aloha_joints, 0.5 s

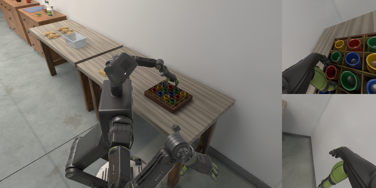R joints -13 87 58 115 91 -98 22, 348 -430 292, 0 0 -100, 100 0 0, 96, tips 15 -12 123, 21 106 124, 4 106 125, -13 107 122, -28 104 102. L joints 101 97 -105 111 79 -51 14, 412 460 67, -1 0 -100, -100 7 1, 58, tips 15 -9 125, 24 -81 126, 6 -82 125, -10 -41 59, -22 -40 54. Torso joints 334. Base. Camera 110 -837 1012, 3 79 -62, 100 -5 0
[1.763, 1.686, -1.839, 1.933, 1.387, -0.884, 0.236, 0.60, 0.015, -0.009, 0.125, 0.024, -0.081, 0.126, 0.006, -0.082, 0.125, -0.010, -0.041, 0.059, -0.022, -0.040, 0.054, -0.225, 1.511, 1.014, 2.006, 1.597, -1.716, 0.389, 1.00, 0.015, -0.012, 0.123, 0.021, 0.106, 0.124, 0.004, 0.106, 0.125, -0.013, 0.107, 0.122, -0.028, 0.104, 0.102, 0.334, 0.000, 0.000, 0.000]

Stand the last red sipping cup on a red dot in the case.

[1.825, 1.679, -1.693, 1.932, 1.469, -1.078, 0.212, 0.81, 0.015, 0.000, 0.125, 0.024, -0.094, 0.126, 0.006, -0.093, 0.125, -0.010, -0.040, 0.066, -0.022, -0.040, 0.058, -0.225, 1.511, 1.014, 2.006, 1.597, -1.716, 0.389, 1.00, 0.015, -0.012, 0.123, 0.021, 0.106, 0.124, 0.004, 0.106, 0.125, -0.013, 0.107, 0.122, -0.028, 0.104, 0.102, 0.334, 0.000, 0.000, 0.000]
